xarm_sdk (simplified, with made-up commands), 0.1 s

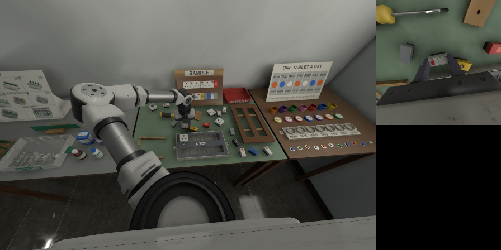R 717 -23 31, 0 0 -100, 3 -100 0, 44. Base. Head -4 53. Camera 244 -6 650, 61 -5 -79, -8 -100 0
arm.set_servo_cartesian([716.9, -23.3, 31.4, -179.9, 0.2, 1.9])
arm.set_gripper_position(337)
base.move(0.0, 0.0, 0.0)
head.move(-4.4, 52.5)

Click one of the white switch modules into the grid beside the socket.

arm.set_servo_cartesian([716.5, -23.2, 52.5, -179.9, 0.2, 1.7])
arm.set_gripper_position(260)
head.move(-4.5, 52.5)
